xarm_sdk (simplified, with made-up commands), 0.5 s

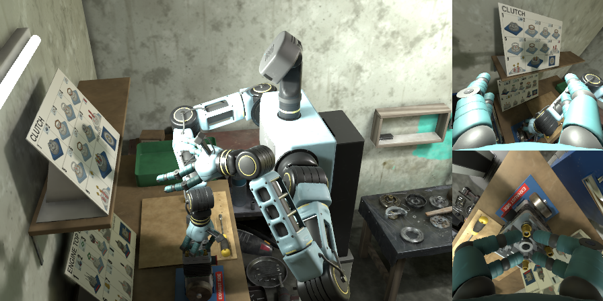R 345 69 206, 6 -7 -100, 75 67 0, 13, tips 19 -14 109, 19 15 109, -19 14 109, -19 -14 109. L 385 204 639, 74 -59 -32, -54 -81 24, 112, tips 19 66 131, 19 -66 131, -19 -66 131, -19 66 131. Base. Camera 399 1167 1305, -11 -83 -55, -99 16 -3
right.set_servo_cartesian([344.7, 69.5, 205.8, -179.9, 5.3, 131.7])
right.set_gripper_position(98)
right.move_thumb(18.6, -14.3, 109.2)
right.move_index(18.6, 14.7, 108.7)
right.move_middle(-18.6, 14.0, 108.7)
right.move_ring(-18.6, -14.1, 108.6)
left.set_servo_cartesian([384.8, 204.1, 639.4, 144.0, -66.4, -0.2])
left.set_gripper_position(850)
left.move_thumb(18.6, 66.1, 131.0)
left.move_index(18.6, -66.2, 131.0)
left.move_middle(-18.6, -66.2, 131.0)
left.move_ring(-18.6, 66.2, 131.0)
base.move(0.0, 0.0, 0.0)

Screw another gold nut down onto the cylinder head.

right.set_servo_cartesian([348.6, 93.0, 205.8, -180.2, 5.4, 207.2])
right.set_gripper_position(99)
right.move_thumb(18.6, -15.1, 109.2)
right.move_index(18.6, 14.6, 108.5)
right.move_middle(-18.6, 14.0, 108.4)
right.move_ring(-18.6, -14.2, 108.1)
left.set_servo_cartesian([384.6, 204.2, 639.5, 144.2, -66.5, -0.4])
base.move(-0.2, 0.0, 0.0)
